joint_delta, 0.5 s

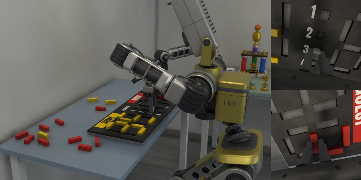R joints 124 73 -123 129 -83 85 -37, 332 -289 40, 0 -1 -100, 100 -1 0, 15. L joints 114 -2 -106 102 -68 69 96, 305 -81 40, -1 0 -100, -1 -100 0, 17. Torso joints 233. Base. Camera -180 1239 592, 38 -87 -31, -92 -40 0

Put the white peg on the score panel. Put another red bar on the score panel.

R491497497496496494500518 L493499495498497495498516 B500500500
